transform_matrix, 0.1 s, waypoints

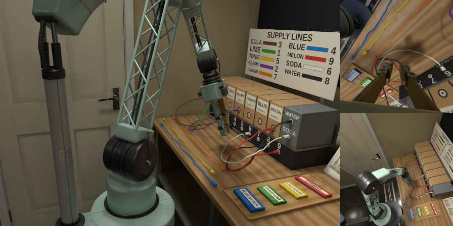R 278 -513 146, -26 -22 -94, 60 -80 2, 25. Base. Camera -791 156 638, 89 -32 -32, -33 -94 2
matrix: 0.752 0.605 -0.262 0.278 0.562 -0.796 -0.224 -0.513 -0.344 0.021 -0.939 0.146; gripper: 0.025
base: 0.000 0.000 0.000

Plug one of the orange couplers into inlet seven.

matrix: 0.866 0.391 -0.312 0.246 0.368 -0.920 -0.132 -0.486 -0.339 0.000 -0.941 0.136
base: 0.000 0.000 -0.001
